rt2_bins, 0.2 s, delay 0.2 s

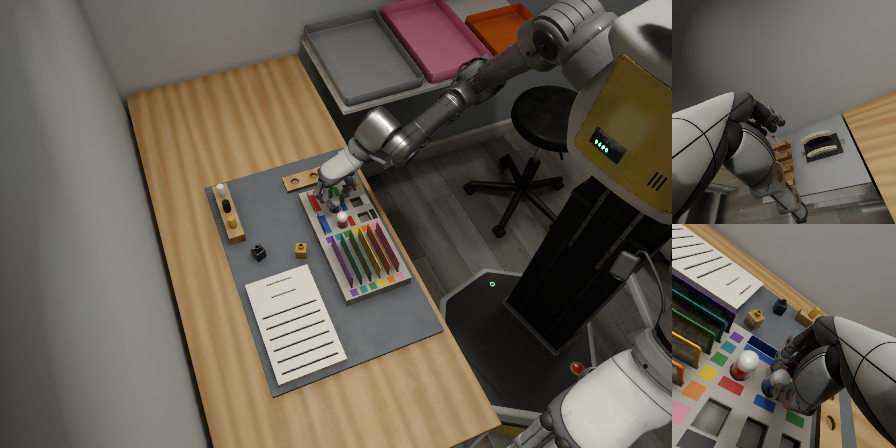R 435 -459 80, 4 2 -100, 96 -27 3, 15, tips 16 36 133, 29 65 135, 6 69 134, -11 47 60. L 646 226 557, 0 0 -100, -100 0 0, 104, tips 9 10 133, 25 -112 135, 7 -113 135, -11 -113 131. Base. Camera 920 198 1156, -34 -46 -82, -81 59 0

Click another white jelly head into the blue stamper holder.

0 128 128 131 128 128 128 255 128 128 128 129 129 129 128 128 128 128 128 128 128 127 128 128 128 128 0 128 128 128 128 128 128 128 128 128 128 128 128 128 128 128
